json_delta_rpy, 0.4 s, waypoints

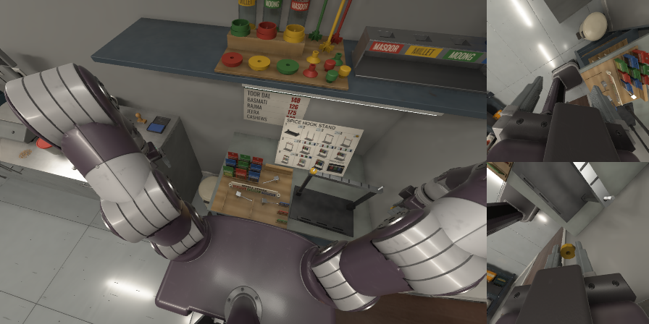R 329 -471 347, -1 0 -100, 78 -63 -1, 29. L 254 422 392, 0 1 -100, 76 -65 0, 94. Base. Camera 9 17 982, 52 13 -85, 24 -97 0

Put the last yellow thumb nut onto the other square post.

{"right": {"position": {"x": 111.3, "y": -2.3, "z": -5.7}, "rotation": {"roll": -0.4, "pitch": -0.1, "yaw": 0.0}, "grip": 0.00}, "left": {"position": {"x": 0.9, "y": -0.6, "z": 0.0}, "rotation": {"roll": 0.1, "pitch": 0.0, "yaw": 0.0}}, "base": {"forward": 0.0, "left": 0.1, "turn_left": 0.0}}
